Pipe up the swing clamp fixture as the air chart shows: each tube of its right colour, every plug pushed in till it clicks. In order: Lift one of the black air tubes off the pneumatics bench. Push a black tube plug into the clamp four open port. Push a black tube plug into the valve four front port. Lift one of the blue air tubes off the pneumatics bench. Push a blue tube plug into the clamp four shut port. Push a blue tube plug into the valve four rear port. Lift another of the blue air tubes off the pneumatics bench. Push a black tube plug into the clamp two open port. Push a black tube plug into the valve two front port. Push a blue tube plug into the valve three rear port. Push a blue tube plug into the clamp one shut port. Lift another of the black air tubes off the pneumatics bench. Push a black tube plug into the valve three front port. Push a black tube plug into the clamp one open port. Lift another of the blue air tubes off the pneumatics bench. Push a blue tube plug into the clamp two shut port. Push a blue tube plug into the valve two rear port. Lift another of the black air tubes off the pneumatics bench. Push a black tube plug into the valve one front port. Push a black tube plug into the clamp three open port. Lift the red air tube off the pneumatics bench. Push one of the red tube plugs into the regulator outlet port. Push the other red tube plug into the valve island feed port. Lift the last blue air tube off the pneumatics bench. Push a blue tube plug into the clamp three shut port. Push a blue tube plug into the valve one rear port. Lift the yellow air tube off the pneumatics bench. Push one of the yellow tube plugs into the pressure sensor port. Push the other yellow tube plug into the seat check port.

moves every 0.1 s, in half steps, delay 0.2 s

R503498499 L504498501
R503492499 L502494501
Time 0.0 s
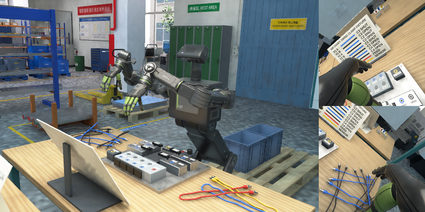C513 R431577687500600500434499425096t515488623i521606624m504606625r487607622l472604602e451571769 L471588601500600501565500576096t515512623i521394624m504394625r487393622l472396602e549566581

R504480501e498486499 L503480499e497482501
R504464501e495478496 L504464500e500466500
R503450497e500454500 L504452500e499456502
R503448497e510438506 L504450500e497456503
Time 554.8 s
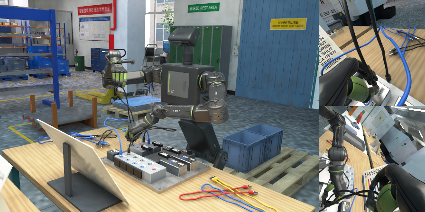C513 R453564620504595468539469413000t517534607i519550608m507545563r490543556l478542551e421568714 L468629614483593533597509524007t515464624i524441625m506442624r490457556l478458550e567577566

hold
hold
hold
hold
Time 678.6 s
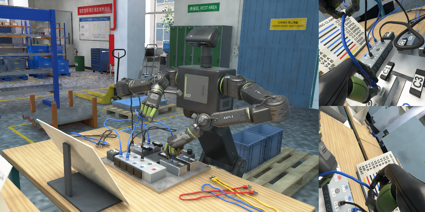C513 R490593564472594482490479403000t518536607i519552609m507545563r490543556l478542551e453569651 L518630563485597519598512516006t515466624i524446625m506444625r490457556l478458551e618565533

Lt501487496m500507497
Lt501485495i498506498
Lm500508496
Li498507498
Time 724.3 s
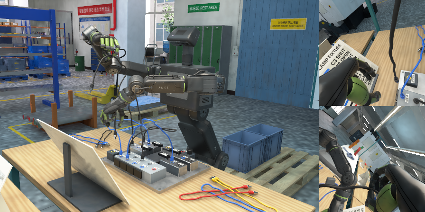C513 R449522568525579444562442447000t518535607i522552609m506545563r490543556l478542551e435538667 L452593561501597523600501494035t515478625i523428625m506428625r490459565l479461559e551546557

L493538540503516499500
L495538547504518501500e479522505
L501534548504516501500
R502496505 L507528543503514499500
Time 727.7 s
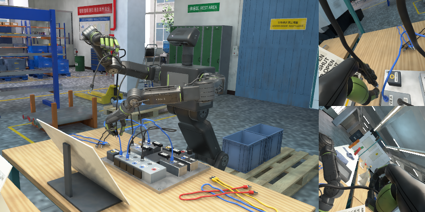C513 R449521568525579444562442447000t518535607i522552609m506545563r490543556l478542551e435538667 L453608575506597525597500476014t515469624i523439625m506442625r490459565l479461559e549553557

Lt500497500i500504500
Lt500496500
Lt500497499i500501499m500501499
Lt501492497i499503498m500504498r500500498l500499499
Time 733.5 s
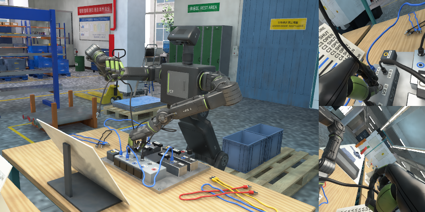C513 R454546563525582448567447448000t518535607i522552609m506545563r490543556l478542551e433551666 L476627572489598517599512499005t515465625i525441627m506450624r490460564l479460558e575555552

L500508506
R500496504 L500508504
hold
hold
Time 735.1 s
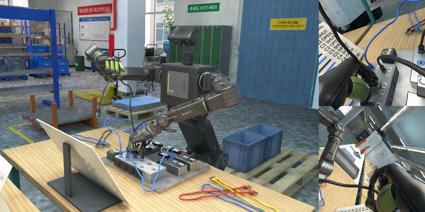C513 R454545563525582448567447448000t518535607i522552609m506545563r490543556l478542551e433551666 L476630572488598517599512499005t515465625i524441627m506449624r490460564l479460558e574556552

hold
hold
L502504507
L500502506t500495499i499506498m500501500
Lt501489497i498509497m500503499
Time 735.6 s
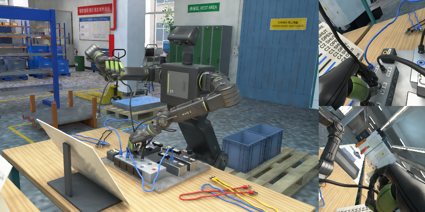C513 R454546563525582448567447448000t518535607i522552609m506545563r490543556l478542551e433551666 L476630572488598517599512499005t515465625i524441627m506449624r490460564l479460558e574556552

Lt502482494i497513496m500506497r500499498l500500498
Lt502477492i497514495m499508496r500500497
Lr500500497l501499498
L500504506i496515494r500500497l501499498
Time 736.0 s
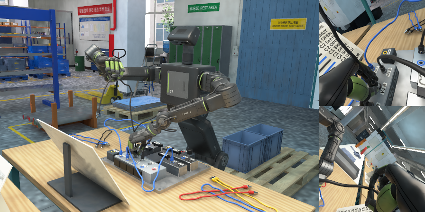C513 R454546563525582448567447448000t518535607i522552609m506545563r490543556l478542551e433551666 L476630572488598517599512499002t515464624i525441627m506452623r490459563l478460557e574556552

L498508506i496516494r500500497l501499498
L498510506l500500498
L500512506r500499497l500500498
hold
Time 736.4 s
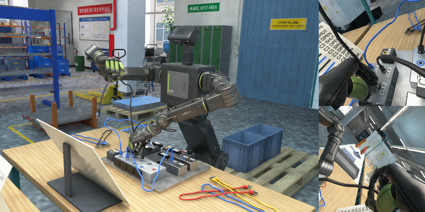C513 R454545563525582448567447448000t518535607i522552609m506545563r490543556l478542551e433550666 L475631572488598517599512498000t513462624i525441627m505454622r490460559l479459554e574556552

Ll500499498
hold
Lr499499499
hold
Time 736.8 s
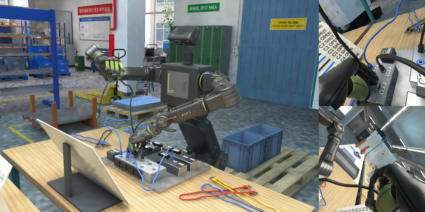C513 R454546563525582448567447448000t518535607i522552609m506545563r490543556l478542551e433551666 L475631572488598517599512498000t513461624i526442627m505454622r491459557l478459552e574557552

hold
hold
hold
L500502504
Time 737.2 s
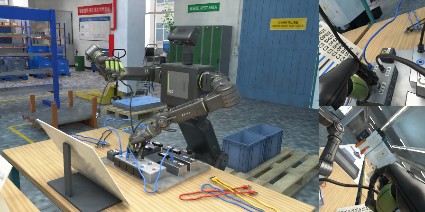C513 R454546563525582448567447448000t518535607i522552609m506545563r490543556l478542551e433551666 L476632572489598517599511498000t513461624i526442627m505454622r490458556l478458551e573557552

L500500504
L499498504
L499496504r500499500
Lt504487495i496510496m501499500r500500501l500501501
Lt503500499i498501498m501489502r500501506l501501504
Lt502508500i499495499m501483503l501502507
Lt502510501i499495499m501481504r500501504
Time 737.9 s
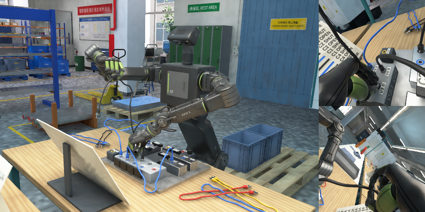C513 R454546563525582448567447448000t518535607i522552609m506545563r490543556l478542551e433551666 L475631572489598517599511498000t513462624i526441627m505453622r490458557l478459552e573556552

Lt501509501i499496499m501485502r500500503l500501504
Lt501507500m500491500r500500504
Li499500500m500498500r500500504
Lm500502500r500500505
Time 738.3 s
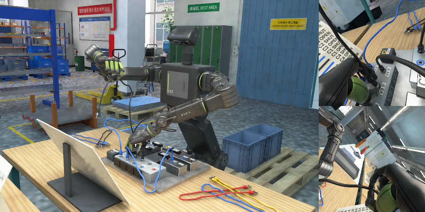C513 R454545563525582448567447448000t518535607i522552609m506545563r490543556l478542551e433550666 L475631573489598517599512498022t515471624i524435625m507433625r490459563l479461559e573556552

L503494503m500504500
L504490501r500500503
L504488501t500500501i500499500m500502500r500500501
L501488503t499499501
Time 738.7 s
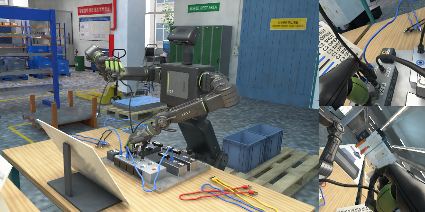C513 R454546563525582448567447448000t518535607i522552609m506545563r490543556l478542551e433550666 L476631572489598517599512498024t516474624i523436625m506435625r490460569l479461560e574556552

L500490504
Lt499498500r500500499
hold
Lt500498500r500501498
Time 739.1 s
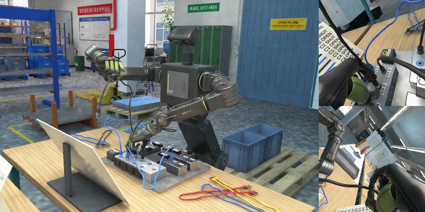C513 R454546563525582448567447448000t518535607i522552609m506545563r490543556l478542551e433550666 L476629572489598517599512498023t515473625i523435625m507435625r490460569l479461560e575556552

Lr500500498
L501498503
Lt500500499
Lt500500499r499500499
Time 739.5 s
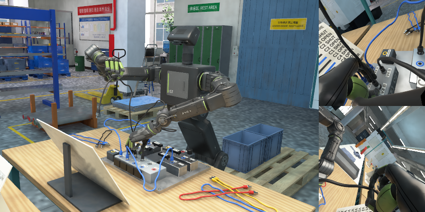C513 R454546563525582448567447448000t518535607i522552609m506545563r490543556l478542551e433550666 L476629572489598517599512498021t515471625i523435625m507435625r490460566l479461560e575556552

hold
hold
hold
hold
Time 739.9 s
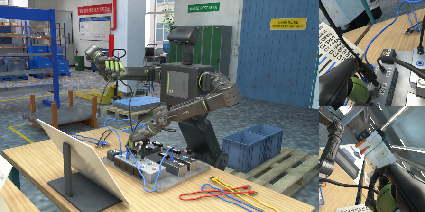C513 R454546563525582448567447448000t518535607i522552609m506545563r490543556l478542551e433551666 L476629572489598517599512498021t515471624i523435626m507435625r489460566l479461560e575556552

Lr500499500
hold
L500498506507498494500t500501501r501499501
L499498508513498488500t500497501i500505500m500505500
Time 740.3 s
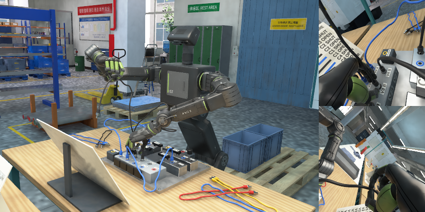C513 R454546563525582448567447448000t518535607i522552609m506545563r490543556l478542551e433551666 L476629572489598517599512498021t515471624i523435626m507435625r489460566l478461560e575556552

L499496508511500489500t500496500
Lt500494500i500506500m500506500
Lt500494500i500506500m500500499
L502500505500500500500m500499500
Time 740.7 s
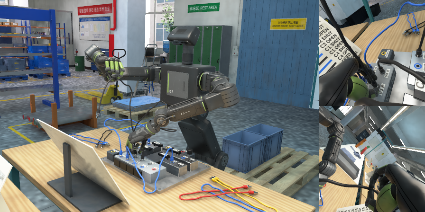C513 R454546563525582448567447448000t518535607i522552609m506545563r490543556l478542551e433550666 L476629573495597524600505499011t515466625i524440626m507440626r490459566l479461560e573556552

Lt500494498i499505499m500505499r500500499
Lt501484493i498510496m499512496r500500497l500500498
Lt503476490i497513495m499516494l501500497
Lt502483494i498509497m499511496r499500497
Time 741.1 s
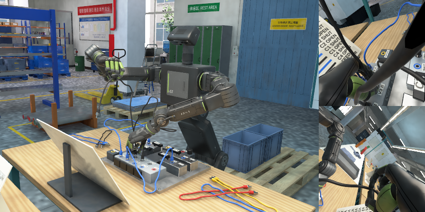C513 R454546563525582448567447448000t518535607i522552609m506545563r490543556l478542551e433551666 L476629574495597524600505500006t515463624i523443625m506441626r491459564l479461558e573556552

Lt501485495i499507497r499500497l501499497
L503504503t502484494i499508497r500500497
L503506503t502483494r500500497l500500498
L503508503t502482493m500511495r500499497l500500498
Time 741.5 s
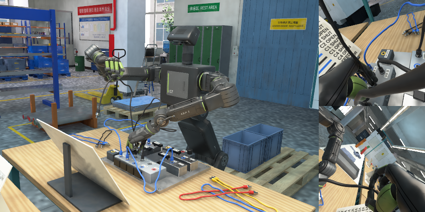C513 R454546563525582448567447448000t518535607i522552609m506545563r490543556l478542551e433550666 L476629574495597524600506499006t515463624i524444625m506441626r490459561l479460555e573556552

L503512503t502483494i498508497l500500498
L503514503t501484494r500499497l500499498
L505514504
L507516505
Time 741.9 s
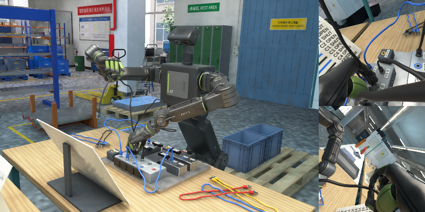C513 R454545563525582448567447448000t518535607i522552609m506545563r490543556l478542551e433551666 L476630573494597524600506500006t516463624i524444625m507441626r490459558l479460553e573557552

L507518505m499510496r500499499l500499499
L507520505
L507522505t501483494m499511496r499499499
L507522505t501482494i498509497
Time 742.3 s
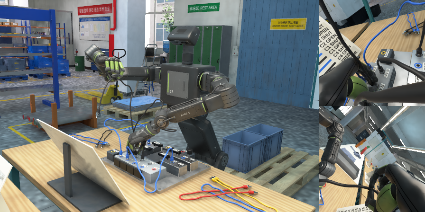C513 R454545564525582448567447448000t518535607i522552609m506545563r490543556l478542551e433551666 L476630573494597524600507500005t516463624i524444625m506441625r490458556l478459551e573557552

L507516505t501482493
hold
L507514505t500484494i498508497
hold
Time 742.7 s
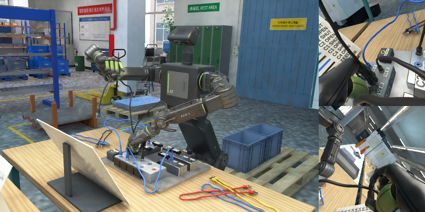C513 R454546563525582448567447448000t518535607i522552609m506545563r490543556l478542551e433551666 L476632573494597524600507500005t517462624i524444625m506441626r489457556l478458551e573558552

Lt500486495m500511496
Li498507497
L507516505
L505518504m499510496
L505520504
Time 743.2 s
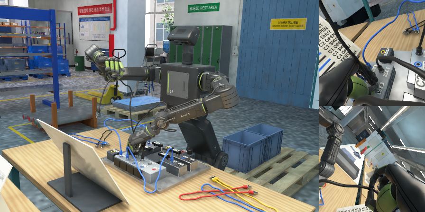C513 R454545563525582448567447448000t518535607i522552609m506545563r490543556l478542551e433551666 L476632573494597524600507500005t517462624i524444625m506441626r489457556l478458551e573558552

Lt500485494i499508497m499511496e491506501
L506516502t500484494i499509497
L506516502t500483493m500512495
hold
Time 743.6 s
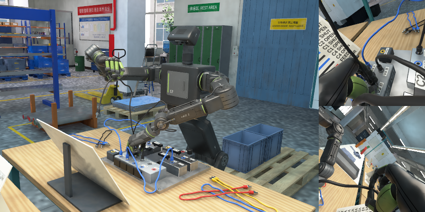C513 R454545563525582448567447448000t518535607i522552609m506545563r490543556l478542551e433550666 L476633573494597524600506499004t517462624i524444625m505441626r489457556l478458551e572558552

hold
hold
hold
hold
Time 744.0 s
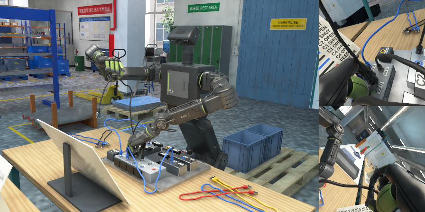C513 R454545564525582448567447448000t518535607i522552609m506545563r490543556l478542551e433550666 L476633573494597524600507499003t517461623i524445625m505441625r489457556l478458551e572558552

L505510504
L505504504
L505502504
L505498504t500484494
Lt499490496i498504498m500508497r500501502l500501501
